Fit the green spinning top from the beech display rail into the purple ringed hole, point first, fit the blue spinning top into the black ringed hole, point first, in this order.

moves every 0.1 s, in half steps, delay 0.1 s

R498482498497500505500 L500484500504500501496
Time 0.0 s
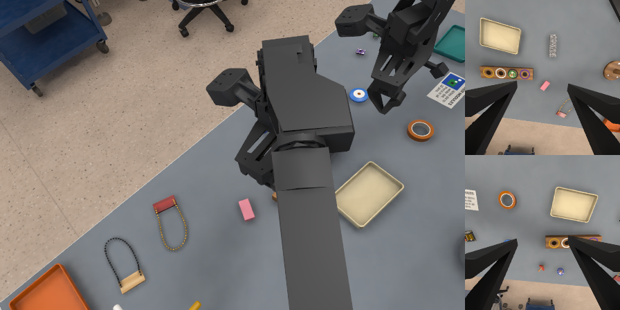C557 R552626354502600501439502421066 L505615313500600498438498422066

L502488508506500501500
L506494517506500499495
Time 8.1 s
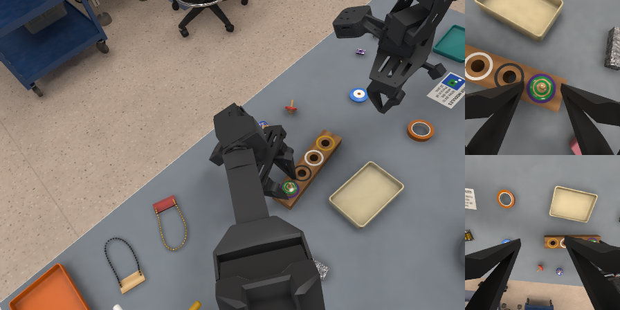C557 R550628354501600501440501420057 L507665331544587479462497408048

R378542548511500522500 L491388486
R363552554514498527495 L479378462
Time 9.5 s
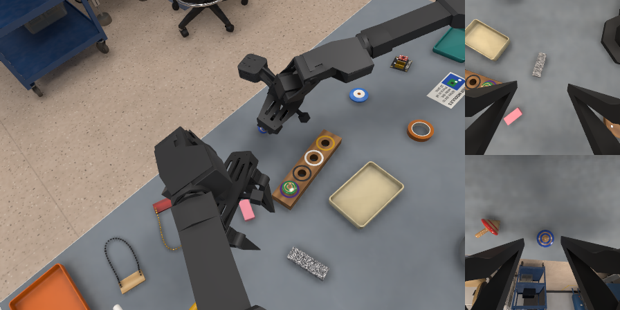C557 R499663375471594521442501418048 L494639300545587480462498407066

hold
hold
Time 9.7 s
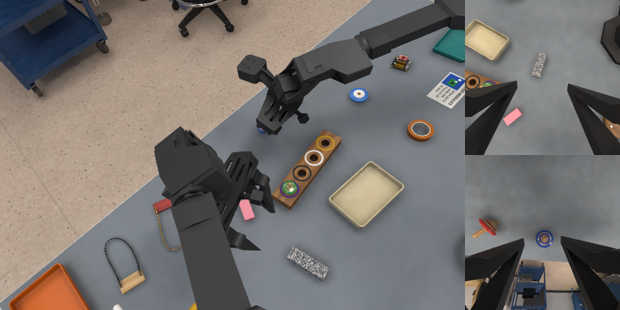C557 R499663374471594521442500418048 L494639300545587480462498407066

hold
R485476506
R483482506499500504500
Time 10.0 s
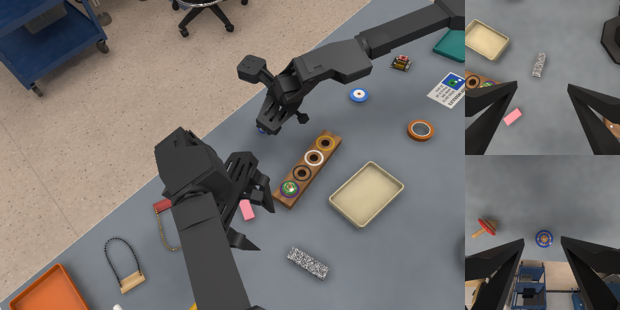C557 R499663374471593521442500418048 L494639300545587480462498407066

R476490510
R470498513
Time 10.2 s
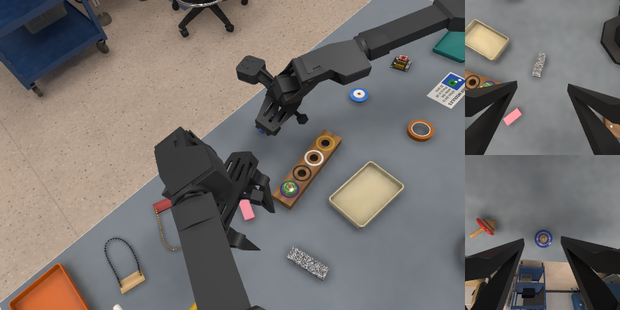C557 R498664374472594521443501418048 L494639300545587480462498407066

R469502517499502504500
R471500517
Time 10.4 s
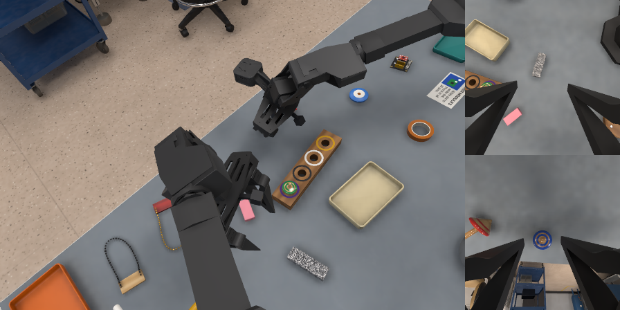C557 R496666375472594521442501418048 L494639300545587480462498407066

R474494514
R480486511497500505460
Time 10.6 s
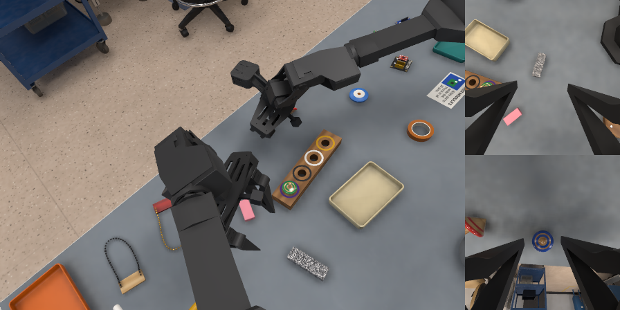C557 R495668376473594521442501419048 L494639300545587480462498407066

R483480506497500505460
R487476505499500504460
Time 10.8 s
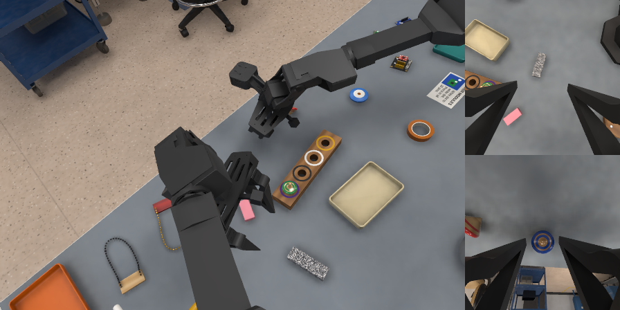C557 R495669376473594520442501418034 L494639300545587480462498407066

R489474505499500506466
R489474505
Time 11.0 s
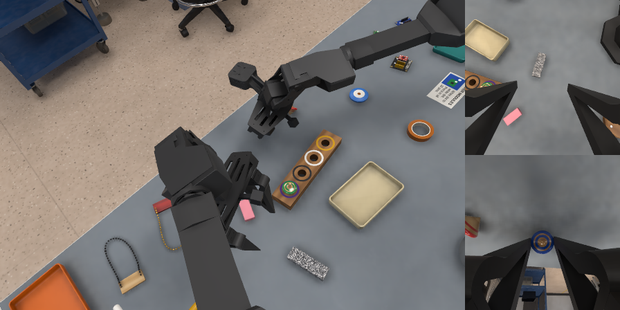C557 R495669377473594520442501418028 L494639300545587480462498407066

hold
hold
hold
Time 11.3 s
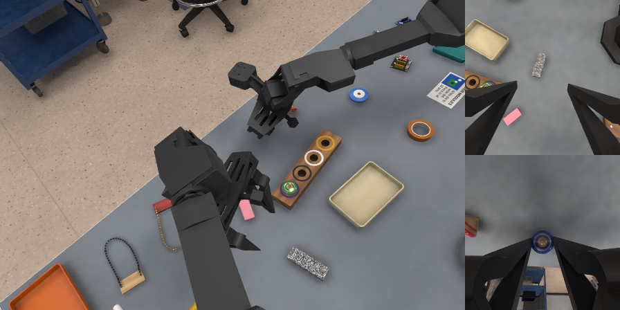C557 R494669376473594520442501418028 L494639300545587480462498407066

R488448503498500509500
R485424497498500511500
R491396486499498513500
R499376467497500513500
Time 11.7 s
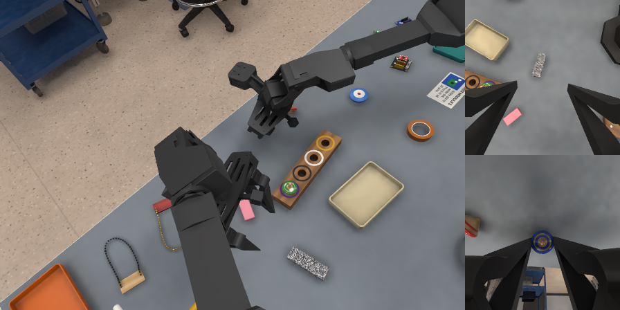C557 R494667376473594520442501419028 L494639300545587480462498407066

R521374440492506510500
R539378411486516509500
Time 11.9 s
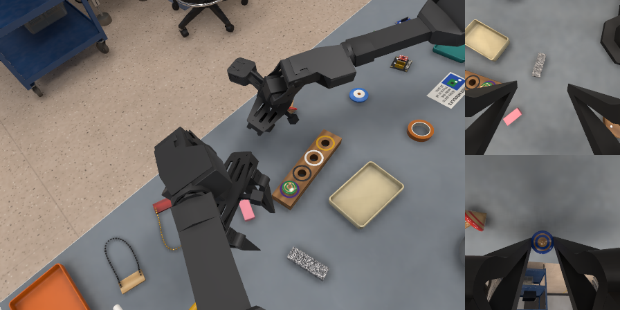C557 R495663376474594521441502419028 L494639300545587480462498407066

R546394395475532508500
R547416399466546506500
